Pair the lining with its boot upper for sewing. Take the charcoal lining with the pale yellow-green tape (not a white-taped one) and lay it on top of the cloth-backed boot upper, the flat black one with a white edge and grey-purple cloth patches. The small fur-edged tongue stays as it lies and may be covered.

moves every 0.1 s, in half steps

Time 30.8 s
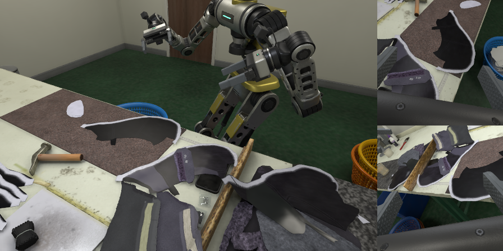C536 R468575497516529406405532494110e497602592 L527571407413548512517507598110e609602427

L500500500500500500460
L493504495501496498460
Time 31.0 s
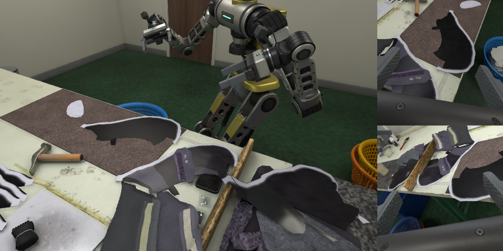C536 R468575497516529406405532494110e497602592 L526571407413548511517507598087e609602427

L482510487502492497460
L465520473502484494483
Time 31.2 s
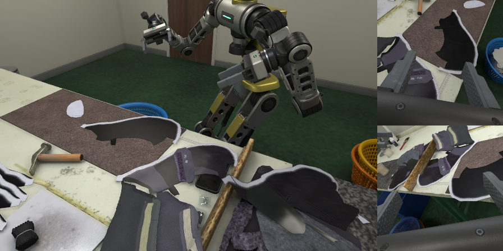C536 R468575497516529406405532494110e497602592 L525572406413549510514506599062e609602427

L448528459504474491500
L438534452505470489500
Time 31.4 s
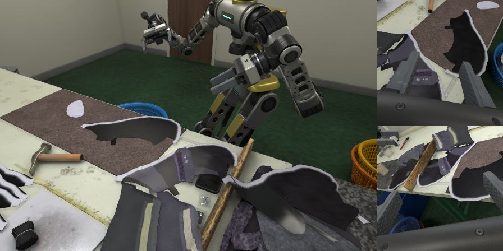C536 R468575497516529406405532494110e497602592 L519575402415552503505504600054e608601424

L433536449505468489500
L433538449505466489500
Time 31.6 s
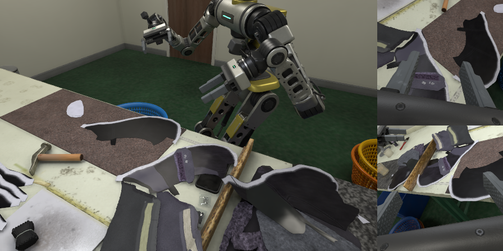C536 R468575497516529406405532494110e497602592 L512579396417556494494502600054e606599419

L435538450505466489500
L436538448505466489500
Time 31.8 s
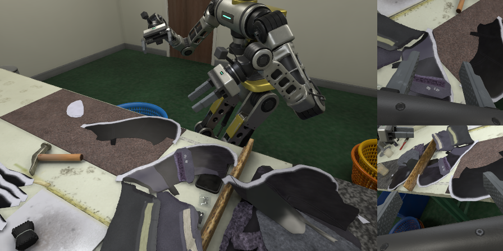C536 R468575497516529406405532494110e497602592 L503585389422560483479500598054e602596414

L438538450505464489500
L439536451504464491500
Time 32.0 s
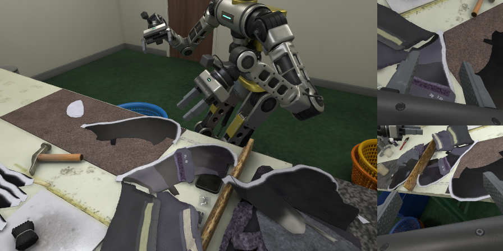C536 R468575497516529406405532494110e497602592 L496589384428564474466500594054e597593408

L443536453504464491500
L447538456505464493500e437494476
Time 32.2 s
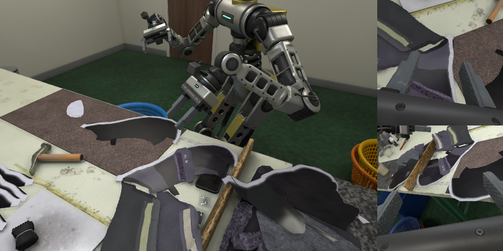C536 R468575497516529406405532494110e497602592 L491592380432566468457500590054e591591404

L452538460503464495500e435506489
L456538465502464497500e433512498
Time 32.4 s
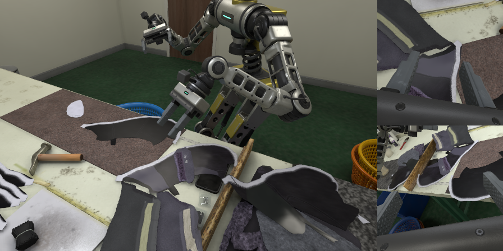C536 R468575497516529406405532494110e497602592 L485597375440568458442499582054e584591403

L461536466501464498500e435516506
L466536469501464498500e441514508
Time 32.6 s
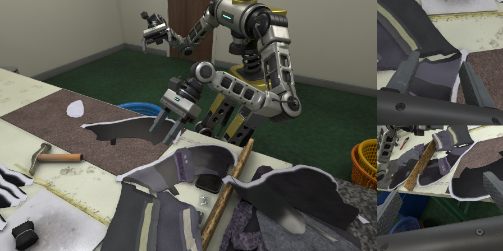C536 R468575497516529406405532494110e498602592 L482600372445569452434500575054e577593403

L469536474498464499500e447504502
L472536478497466501500e458478483
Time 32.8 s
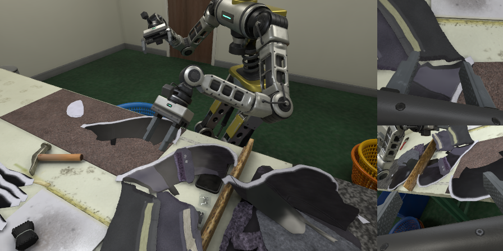C536 R468575497516529406405532494110e498602592 L477605368455569443422500563054e571594403

L470534480497466501500e465448463
L477534477497464501500e461434458
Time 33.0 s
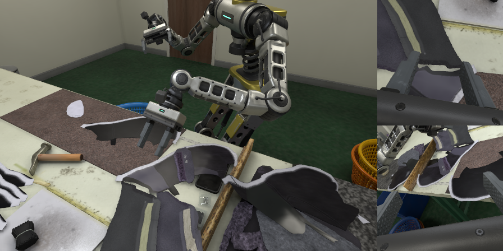C536 R468575497516529406405532494110e498602592 L474609366462568437415501552054e567588400

L480536476499464502500e454442471
L482538478499466502500e446458487
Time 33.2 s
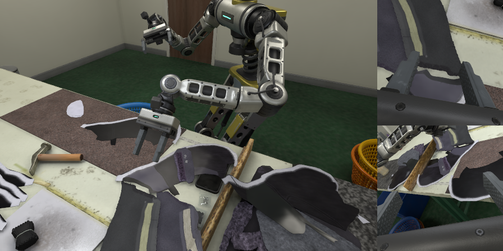C536 R468575497516529406405532494110e497602592 L472613363471567432408501540054e561582396

L480538479499466502500e440470500
L481536482497466501500e436480509
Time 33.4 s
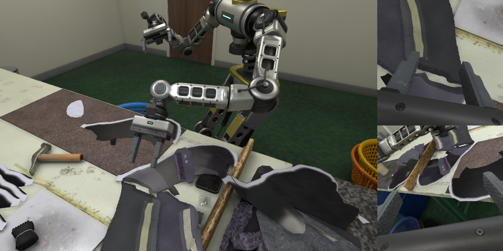C536 R468575496516529406405532494110e497602592 L470617361480566428404500527054e555578396

L481534485497466501500e434488518
L484528489499472502500e445494520
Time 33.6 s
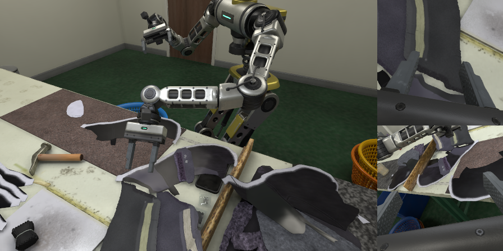C536 R468575496516529406405532494110e498602592 L468620359489566425401500515054e547577398

L488518492499482502500e463498515
L493510495499490502500e479500510
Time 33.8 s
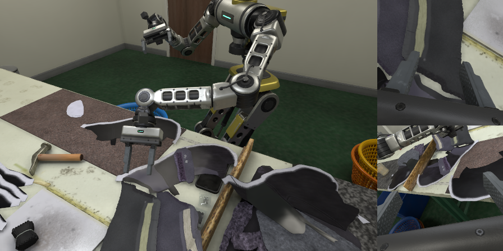C536 R468575497516529406405532494110e498602592 L467622358493565424400500509054e543577400

hold
hold
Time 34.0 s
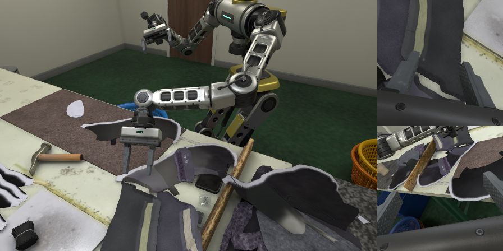C536 R468575497516529406405532494110e497602592 L467622358494565424400500508054e542577400

L500504500
L500518493e498496499
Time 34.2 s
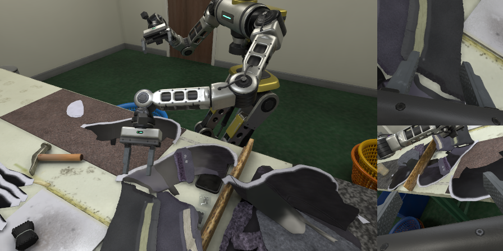C536 R468575497516529406405532494110e497602592 L467623358493565424400500508054e542577400

L499534484e492494502
L497548473e484494506
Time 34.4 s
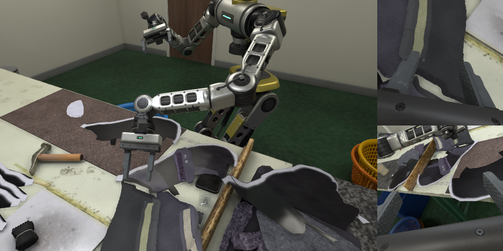C536 R468575497516529406405532494110e497602592 L466627355493565424400500508054e541576400

L496560471e478498511
L497556473e474500513
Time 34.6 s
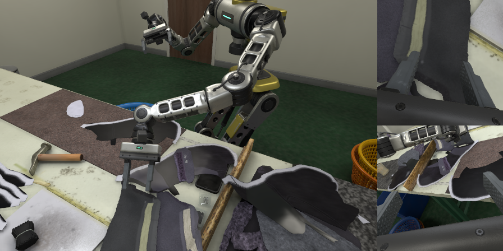C536 R468575497516529406405532494110e497602592 L466633353494565424400500508054e538576402

L498546482e478502514
L498534489e484504513
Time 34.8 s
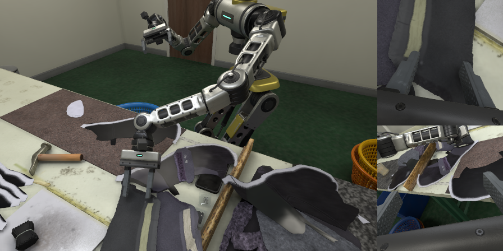C536 R468575497516529406405532494110e497602592 L466639350494565424400500508054e536576403

L497526493e488504511
L501514496
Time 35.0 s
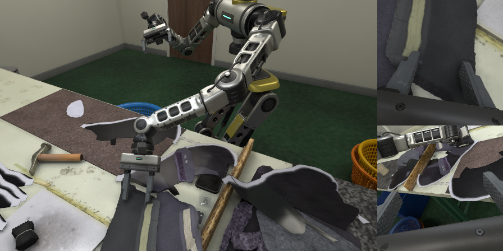C536 R468575497516529406405532494110e497602592 L465640349493565424400499508054e534576405

hold
hold
L502508501501500498500
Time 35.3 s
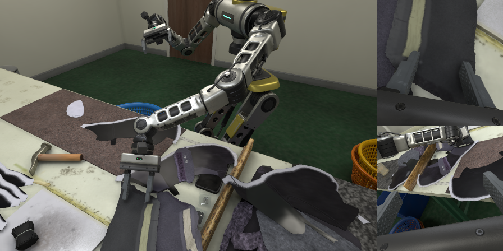C536 R468575497516529406405532494110e497602592 L466640349493565424400499509054e534576405

hold
L502508501501500498490
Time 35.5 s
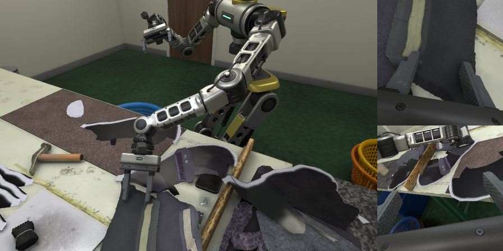C536 R468575497516529406405532494110e497602592 L465640349493565424400500508054e534576405

L503508499501500498490
L502508501503500499490
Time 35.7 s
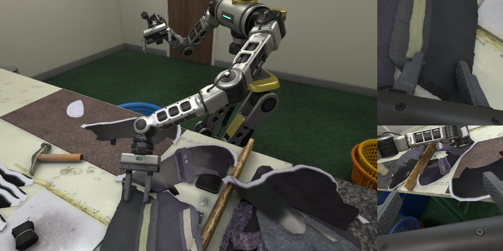C536 R468575497516529406405532494110e497602592 L466640349494564424400500508045e534576405

L502508501502500501490
L502508501500500500490
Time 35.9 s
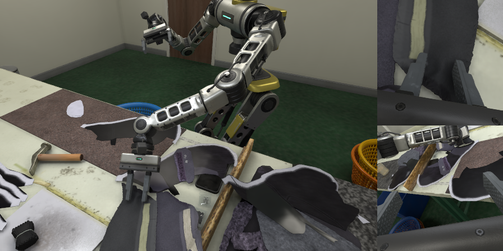C536 R468575497516529406405532494110e497602592 L465640349493565424400499508035e534576405

L502508501501500498490
L502508501501500498490
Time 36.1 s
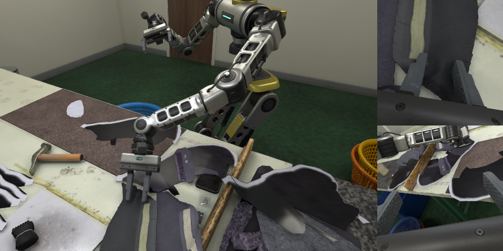C536 R468575497516529406405532494110e497602592 L466640349493564424400500508031e534576405

L502508501503500499490
L502508501503500499490
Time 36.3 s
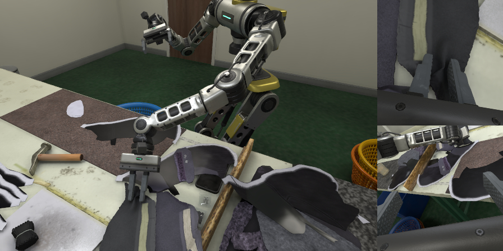C536 R468575497516529406405532494110e497602592 L466640349493564424400500508021e534576405

L502508501501500498490
L502508501501500498492
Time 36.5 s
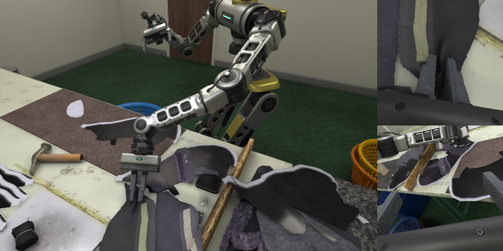C536 R468575497516529406405532494110e497602592 L466640349494564424400500508013e534576405

L502508501503500499494
hold
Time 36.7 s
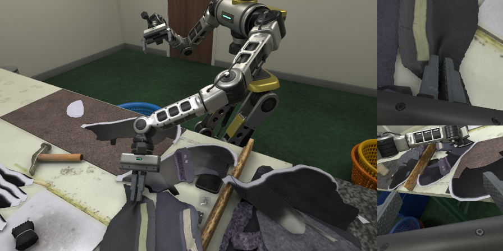C536 R468575497516529406405532494110e497602592 L465640349493565424400500508006e534576405

hold
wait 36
L502506501
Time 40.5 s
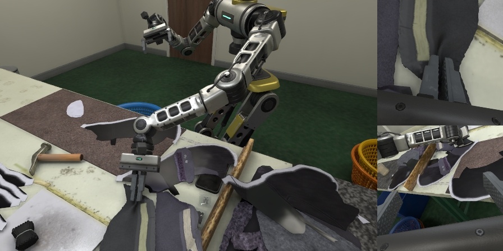C536 R468575497516529406405532494110e497602592 L465640349493565424400500508006e534576405

L502490501501504498500
L500470500500508500500e518472474
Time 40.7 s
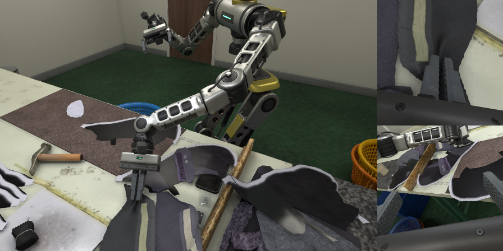C536 R468575496516529406405532494110e497602592 L465639350492565424401500510005e535576404

L496442499500518500500
L494424501500528500500
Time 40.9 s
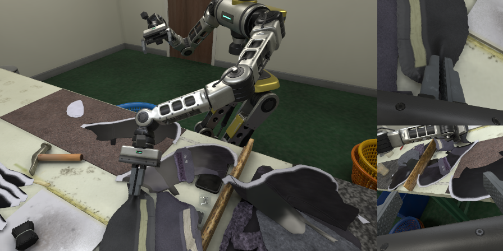C536 R468575497516529406405532494110e497602592 L465631350486565425402500519005e538571400

L496422502500534500500
L492426504500536500500
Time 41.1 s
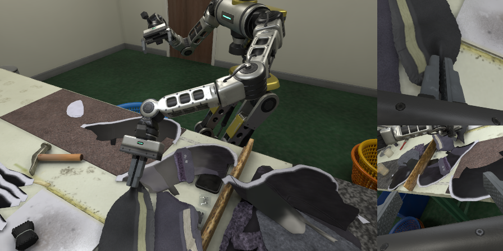C536 R468575497516529406405532494110e497602592 L464623350476565428405500531005e545567395

L490422508500536500500
L486414513500536500500
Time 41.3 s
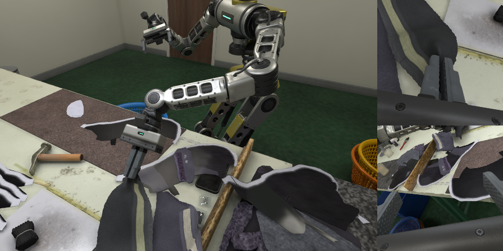C536 R468575497516529406405532494110e497602592 L463614351466565432410500544005e551563391

L483406517500534500500
L482402522500532500500
